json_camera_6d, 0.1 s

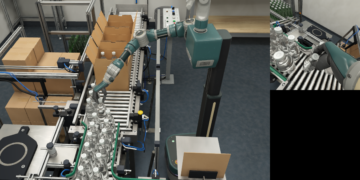R -226 74 1794, 8 93 35, -99 11 -8, 17, tips 14 33 123, 22 64 125, 4 65 125, -13 60 122, -28 62 109. Base. Camera 1436, -3 -76 -65
{"arm": {"position": [-0.226, 0.074, 1.794], "rotation": [0.110, 0.343, -0.933, -0.991, 0.109, -0.076], "gripper": 0.017, "thumb": [0.014, 0.033, 0.123], "index": [0.022, 0.064, 0.125], "middle": [0.004, 0.065, 0.125], "ring": [-0.013, 0.060, 0.122], "little": [-0.028, 0.062, 0.109]}, "base": [0.000, 0.000, 0.000]}

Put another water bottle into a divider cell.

{"arm": {"position": [-0.226, 0.068, 1.789], "rotation": [0.109, 0.342, -0.933, -0.991, 0.108, -0.076], "gripper": 0.002, "thumb": [0.020, 0.063, 0.110], "index": [0.020, 0.045, 0.118], "middle": [0.004, 0.056, 0.121], "ring": [-0.013, 0.060, 0.122], "little": [-0.028, 0.062, 0.109]}, "base": [0.000, 0.000, 0.000]}
